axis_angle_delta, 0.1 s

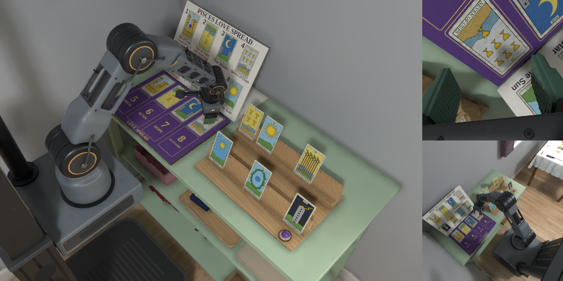R 537 -5 106, 9 27 -96, 52 80 28, 77. Base. Camera -141 -736 1121, 45 47 -76, 72 -69 0

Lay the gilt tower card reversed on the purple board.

position: -1.7 -1.4 1.4; rotation: 0.52 0.16 -0.84 9.5
base: 0.0 0.0 0.0
